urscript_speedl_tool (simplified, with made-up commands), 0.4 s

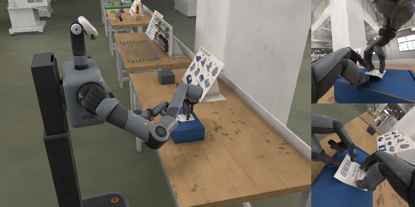R 170 810 1402, 0 100 2, -5 -2 100, 37, tips 16 18 123, 26 70 124, 6 72 124, -15 74 121. L 99 797 1395, 83 53 14, -32 68 -65, 13, tips 17 -24 123, 25 -64 125, 6 -44 75, -13 -40 67. Base. Camera 907, 0 46 89, 100 1 0

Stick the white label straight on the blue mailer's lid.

right: speedl(in_tool([0.000, 0.000, 0.000, 0.00, 0.00, 0.00]), a=5)
right: rq_move(177)
right: set_thumb([0.000, 0.000, 0.000])
right: set_index([0.000, 0.000, 0.000])
right: set_middle([0.000, 0.000, 0.000])
right: set_ring([0.000, 0.000, 0.000])
left: speedl(in_tool([-0.018, 0.005, -0.021, 0.00, 0.00, 0.00]), a=5)
left: rq_move(213)
left: set_thumb([0.004, -0.003, 0.002])
left: set_index([0.000, 0.000, 0.000])
left: set_middle([0.000, 0.000, 0.000])
left: set_ring([0.000, 0.000, 0.000])
set_base([0.000, 0.000, -0.002])
